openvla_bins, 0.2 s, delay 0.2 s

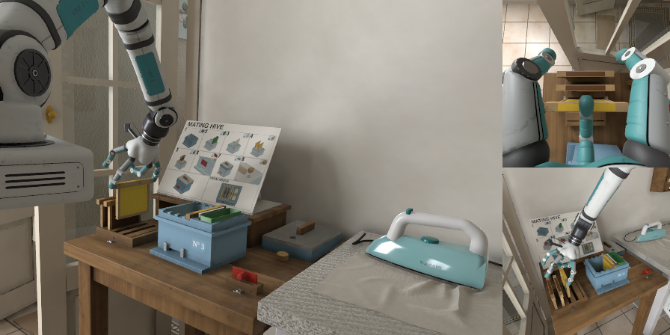R -382 27 1247, -52 73 44, 85 49 19, 107, tips 0 -80 147, 76 -24 147, 50 67 147, 12 -16 109, -78 -27 147. Base. Camera 1227, 5 -99 -15

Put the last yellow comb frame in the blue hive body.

151 104 115 128 128 128 148 128 128 128 128 128 128 128 128 128 128 128 128 128 128 128 128 128 128
